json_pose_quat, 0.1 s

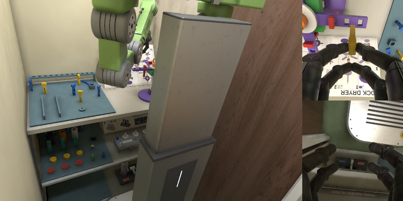R 215 -186 610, -21 0 -98, -17 99 3, 50, tips 18 -33 147, 18 33 147, -18 33 147, -18 -33 147. L 485 -87 1151, 27 2 -96, -3 100 1, 5, tips 19 10 146, 18 -12 146, -18 -6 145, -18 4 145. Base. Camera -535 404 1469, 74 -46 -49, -46 -88 13
{"right": {"position": [0.215, -0.186, 0.610], "rotation": [0.105, 0.086, -0.991, -0.008], "gripper": 0.050, "thumb": [0.018, -0.033, 0.147], "index": [0.018, 0.033, 0.147], "middle": [-0.018, 0.033, 0.147], "ring": [-0.018, -0.033, 0.147]}, "left": {"position": [0.485, -0.087, 1.151], "rotation": [0.138, -0.014, 0.990, 0.008], "gripper": 0.005, "thumb": [0.019, 0.010, 0.146], "index": [0.018, -0.012, 0.146], "middle": [-0.018, -0.006, 0.145], "ring": [-0.018, 0.004, 0.145]}, "base": [0.000, 0.000, 0.000]}

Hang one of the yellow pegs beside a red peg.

{"right": {"rotation": [0.104, 0.086, -0.991, -0.008], "ring": [-0.018, -0.034, 0.147]}, "left": {"position": [0.480, -0.104, 1.145], "rotation": [0.137, 0.010, 0.991, 0.001], "gripper": 0.000, "thumb": [0.019, -0.017, 0.130], "index": [0.018, 0.028, 0.121], "middle": [-0.018, 0.029, 0.121], "ring": [-0.018, -0.030, 0.120]}}
